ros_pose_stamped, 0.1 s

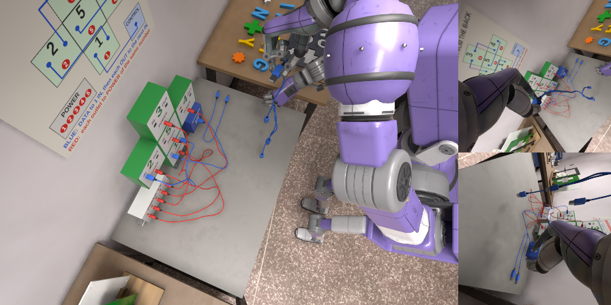R 471 -239 155, 67 -19 -72, 28 96 0, 13, tips 15 27 124, 15 67 126, 7 44 74, -10 41 66. L 450 -6 635, -4 38 -93, -92 35 18, 2, tips 14 -36 124, 16 -61 125, 7 -45 63, -11 -43 55. Base. Camera 445 364 1094, 11 -34 -93, -96 -28 -1
right_pose: {position: {x: 0.4711, y: -0.2391, z: 0.1553}, orientation: {x: 0.130, y: 0.919, z: -0.051, w: 0.369}}
right_gripper: {position: 0.0130}
right_thumb: {thumb_x: 0.0149, thumb_y: 0.0273, thumb_z: 0.1241}
right_index: {index_x: 0.0154, index_y: 0.0669, index_z: 0.1255}
right_middle: {middle_x: 0.0065, middle_y: 0.0437, middle_z: 0.0739}
right_ring: {ring_x: -0.0100, ring_y: 0.0407, ring_z: 0.0658}
left_pose: {position: {x: 0.4499, y: -0.0062, z: 0.6352}, orientation: {x: -0.546, y: 0.815, z: 0.170, w: 0.092}}
left_gripper: {position: 0.0021}
left_thumb: {thumb_x: 0.0143, thumb_y: -0.0357, thumb_z: 0.1241}
left_index: {index_x: 0.0156, index_y: -0.0609, index_z: 0.1254}
left_middle: {middle_x: 0.0066, middle_y: -0.0446, middle_z: 0.0628}
left_ring: {ring_x: -0.0107, ring_y: -0.0428, ring_z: 0.0555}
base: {forward: 0.0000, left: 0.0000, turn_left: 0.000}

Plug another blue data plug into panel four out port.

right_gripper: {position: 0.0132}
right_thumb: {thumb_x: 0.0155, thumb_y: 0.0274, thumb_z: 0.1247}
right_index: {index_x: 0.0153, index_y: 0.0674, index_z: 0.1251}
right_middle: {middle_x: 0.0066, middle_y: 0.0437, middle_z: 0.0737}
right_ring: {ring_x: -0.0100, ring_y: 0.0407, ring_z: 0.0659}
left_pose: {position: {x: 0.4499, y: -0.0062, z: 0.6353}, orientation: {x: -0.546, y: 0.815, z: 0.170, w: 0.091}}
left_gripper: {position: 0.0000}
left_thumb: {thumb_x: 0.0153, thumb_y: -0.0447, thumb_z: 0.1213}
left_index: {index_x: 0.0175, index_y: -0.0506, index_z: 0.1222}
left_middle: {middle_x: 0.0066, middle_y: -0.0446, middle_z: 0.0627}
left_ring: {ring_x: -0.0107, ring_y: -0.0424, ring_z: 0.0557}
base: {forward: 0.0003, left: 0.0001, turn_left: 0.000}
